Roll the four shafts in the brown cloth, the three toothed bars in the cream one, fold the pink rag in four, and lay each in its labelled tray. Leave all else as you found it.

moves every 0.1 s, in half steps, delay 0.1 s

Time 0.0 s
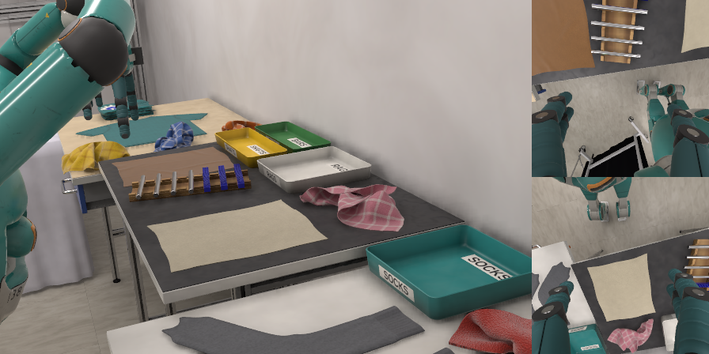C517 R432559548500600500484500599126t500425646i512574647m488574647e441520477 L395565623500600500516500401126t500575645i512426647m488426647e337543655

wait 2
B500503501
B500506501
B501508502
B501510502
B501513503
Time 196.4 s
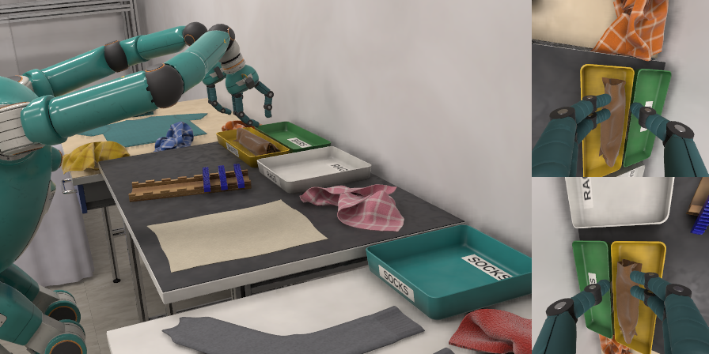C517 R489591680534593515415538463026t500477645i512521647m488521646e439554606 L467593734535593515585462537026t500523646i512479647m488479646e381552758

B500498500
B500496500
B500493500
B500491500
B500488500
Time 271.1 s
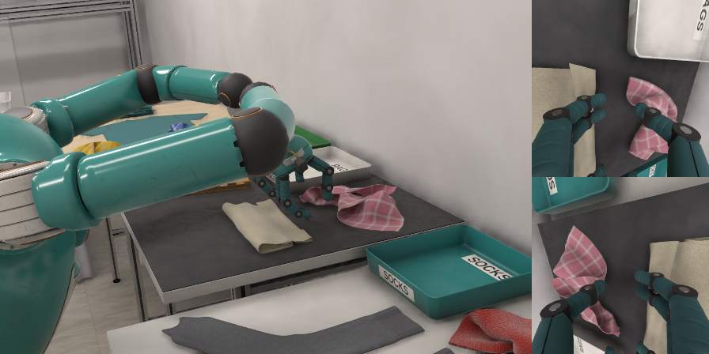C517 R515608553538592514414540469040t500471645i512528647m488528647e493555471 L502609588537592514586461532040t500529645i512472647m488472646e428556633

R450488488496500509500e497486496 L456492475498500509500
R450496486496500509500 L456496475497500507500
R448500488497500507500 L454500475497500507500
R448504488497500507500 L452504475498500509500
R448506488497500507500 L454506475498500509500
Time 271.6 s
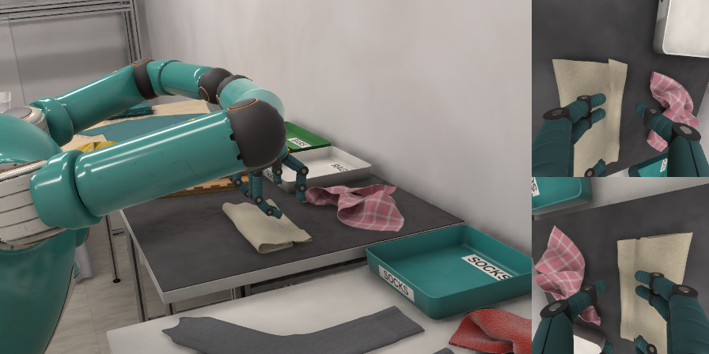C517 R501606550531594511411533468040t500471645i512528647m488528647e493551470 L490607581531594511589467533040t500529645i512472647m488472646e426553633

R454510487498500509500 L459510480497500507500
R463514489498500509500 L464514483497500507500
R476516493 L475516489497500507500
R485518495499500504500 L486518493
R493514497
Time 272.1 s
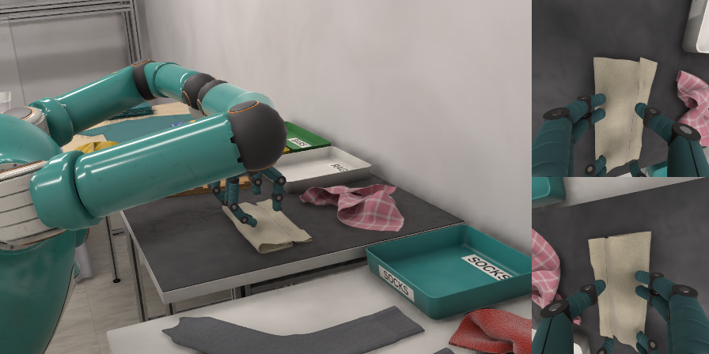C517 R490608547526596509410527467040t500471645i512528647m488528647e493552470 L480609575525596509590473533040t500529645i512472647m488472646e426554634

hold
L500500500
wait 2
R500500500 L500502500
R500502500
L500504500
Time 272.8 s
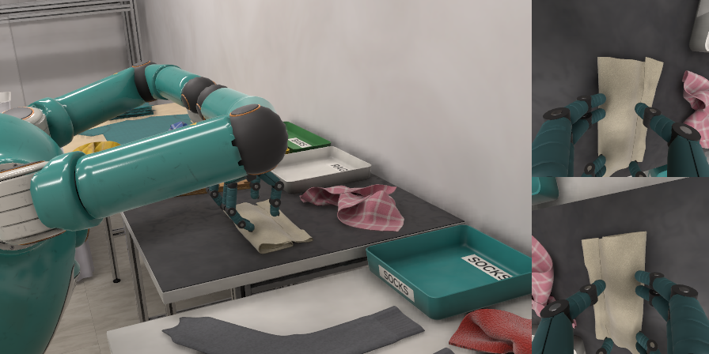C517 R489610546524597509409526467040t500471645i512528647m488528647e493553469 L479611575525597509591474533040t500529645i512472647m488472646e426555634

R500502500
R500504500 L500504500
hold
hold
hold
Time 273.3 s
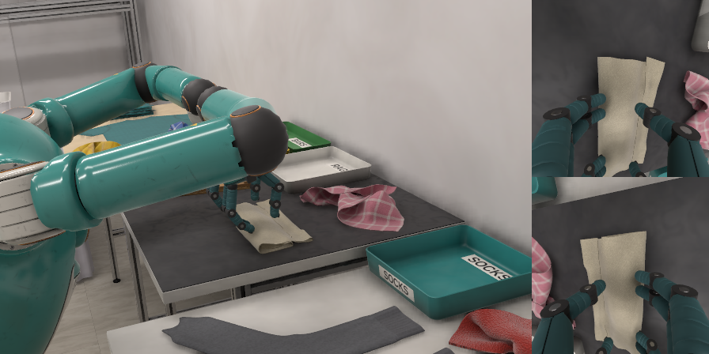C517 R489611546524597509409526467040t500471645i512528647m488528647e493554469 L479612575525597509591474533040t500529645i512472647m488472646e426555634

hold
R502502502 L502502502
R504504501 L505504503
R504504501 L505504503
R504504501 L504504501
R504504501 L504504501
R504504501 L504504501
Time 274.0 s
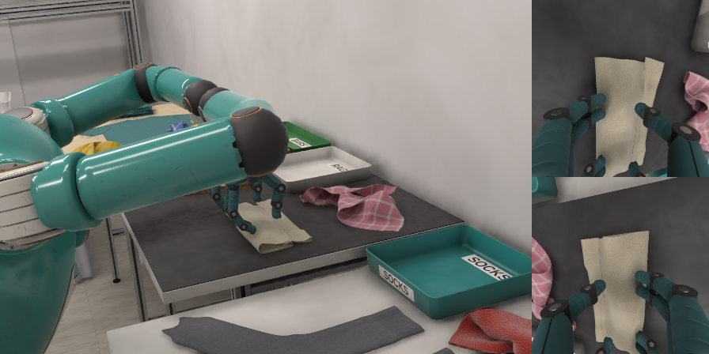C517 R490612547524597509409526467040t500471645i512528647m488528647e493554470 L480613575525597509591474533040t500529645i512472647m488472646e426556634

R507504503 L507502503
R507504503m500499500 L509504502
R509504502 L509504502
R511504504 L509502504
R511502504 L511502504
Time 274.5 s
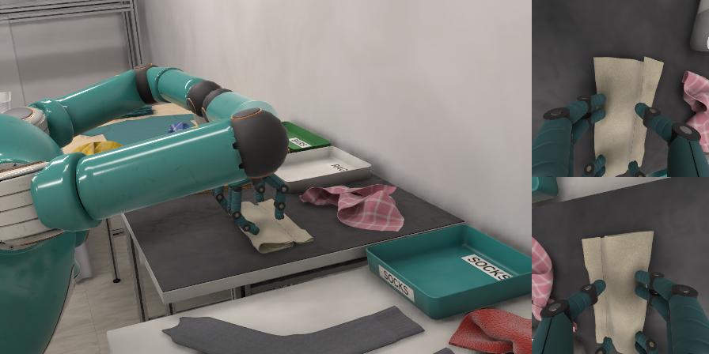C517 R492612547524597509409526467039t500471645i512528646m488528646e493555470 L482613576524597509591474533039t500529645i512473647m488472646e427556634

R511502504 L511504504i500499500
R511502504m500501500 L511504504
R511504506 L513502505
R511504506i500501500 L513504505
R513502505 L513504503500500500500
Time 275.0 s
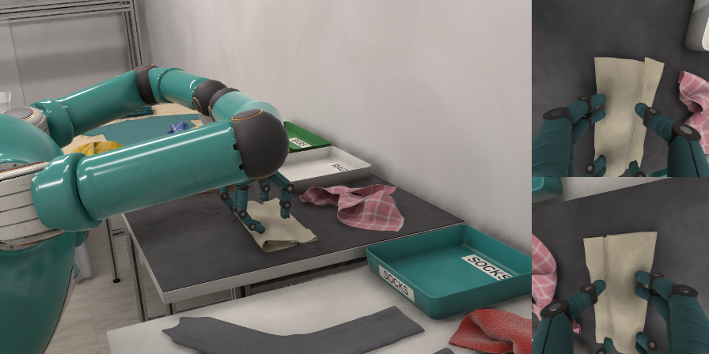C517 R495612548524597509409526467039t500471645i512528646m488527646e493555470 L485613577524597509591474533039t500529645i512473646m488472646e427557633

R513502503m500502501 L511502504
R511504504 L511504504m500500501
R511504504 L511504504i500498501
R513504505 L513504505
R513502505i500500501 L513504505
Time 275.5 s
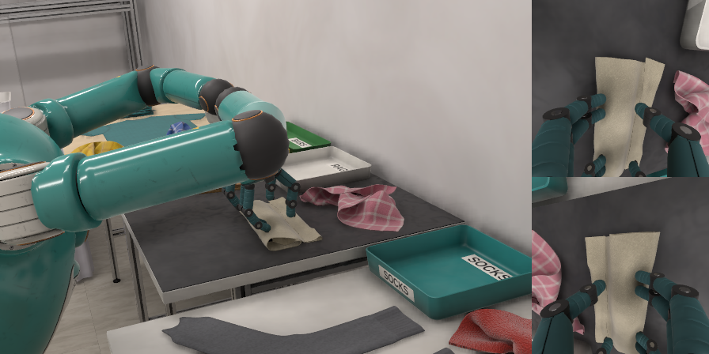C517 R497612549524597509409526467040t500471645i512528646m488528646e493556471 L487613578524597509591474533040t500529645i512472646m488472647e428557633

R509502504 L511504504
R505504503500500498500
R502504502 Lm500501500
Li500499500
hold
